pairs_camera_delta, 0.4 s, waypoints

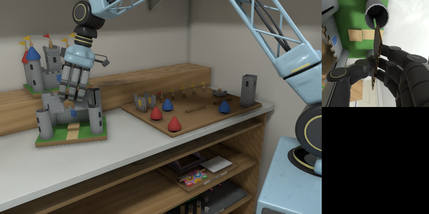R -316 -46 958, -27 95 18, 24 24 -94, 0, tips 0 -12 176, 30 11 178, 0 10 178, -30 10 178. Camera 455, -2 -94 -34

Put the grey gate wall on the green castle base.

position x=+1 y=+41 z=+14 rotation rx=+0.1 ry=+0.0 rz=+0.1 thumb thumb_x=+0 thumb_y=+9 thumb_z=-4 index index_x=+0 index_y=-3 index_z=-1 middle middle_x=+0 middle_y=-6 middle_z=-2 ring ring_x=+0 ring_y=-5 ring_z=-2
